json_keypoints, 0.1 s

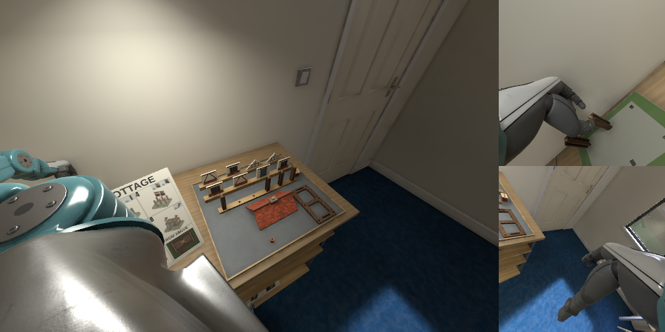R 429 -200 309, 0 0 -100, 100 0 0, 96, tips 15 -12 123, 21 106 124, 4 106 125. L -19 831 144, 0 4 -100, -36 -93 -4, 17, tips 15 -24 124, 15 -69 126, 6 -43 74. Base. Head 43 41. Camera 108 57 618, 55 51 -66, 68 -73 0
{"right": {"points": [428.5, -199.8, 428.5, 370.5, -199.8, 308.5, 486.5, -199.8, 308.5], "thumb": [15.0, -12.0, 123.1], "index": [21.2, 105.6, 124.3], "middle": [4.0, 106.3, 125.3]}, "left": {"points": [-19.6, 826.7, 263.6, -25.8, 813.9, 143.0, -12.4, 848.5, 144.3], "thumb": [15.2, -24.2, 124.1], "index": [15.2, -69.3, 125.5], "middle": [6.1, -43.4, 73.6]}, "base": [0.0, 0.0, 0.000], "head": [0.751, 0.722]}

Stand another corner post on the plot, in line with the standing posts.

{"right": {"points": [428.6, -199.8, 428.5, 370.6, -199.7, 308.4, 486.6, -199.8, 308.5]}, "left": {"points": [13.8, 812.7, 279.5, 6.2, 799.9, 159.0, 23.4, 833.0, 160.2], "thumb": [15.4, -24.1, 124.1], "index": [14.6, -69.4, 125.4], "middle": [6.1, -43.6, 74.1]}, "head": [0.749, 0.722]}
